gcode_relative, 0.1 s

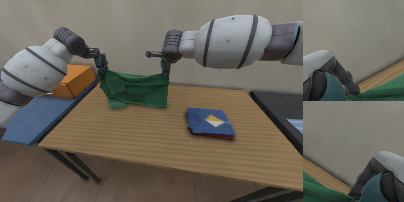R 851 14 1035, 19 0 -98, 98 1 19, 0, tips 19 47 153, 28 64 155, 5 62 154. L 849 400 1038, 20 1 -98, -98 -6 -20, 0, tips 19 -47 153, 33 -63 155, 5 -62 154. Base. Head 8 40. Camera 238 12 1337, 76 11 -64, 14 -99 0

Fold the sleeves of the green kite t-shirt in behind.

T1 G91 G1 X6.8 Y0.3 Z-6.5 A-0.1 B0.2 C0.2 S0.0
T2 G91 G1 X6.8 Y0.2 Z-6.2 A0.0 B0.4 C0.2 S0.0
